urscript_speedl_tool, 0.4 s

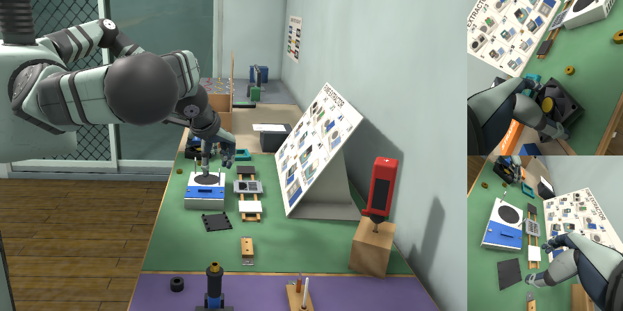R -27 353 827, 0 100 0, 62 0 78, 57, tips 13 5 105, 20 74 106, 6 74 105, -8 34 55. L -97 477 1257, 1 100 0, -95 1 32, 81, tips 13 11 103, 20 -89 104, 5 -89 105, -9 -34 55. Base. Camera 495, 1 36 93, 100 -3 0

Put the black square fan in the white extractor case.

speedl(in_tool([0.031, 0.010, 0.018, 0.00, 0.00, -0.66]), a=5) # right
rq_move(75) # right
set_thumb([0.000, 0.000, 0.000]) # right
set_index([0.000, 0.000, 0.000]) # right
set_middle([0.000, 0.000, 0.000]) # right
set_ring([0.000, 0.000, 0.000]) # right
speedl(in_tool([0.000, 0.000, 0.002, 0.00, 0.00, 0.00]), a=5) # left
rq_move(0) # left
set_thumb([0.000, 0.000, 0.000]) # left
set_index([0.000, 0.000, 0.000]) # left
set_middle([0.000, 0.000, 0.000]) # left
set_ring([0.000, 0.000, 0.000]) # left
set_base([0.000, 0.000, 0.000])
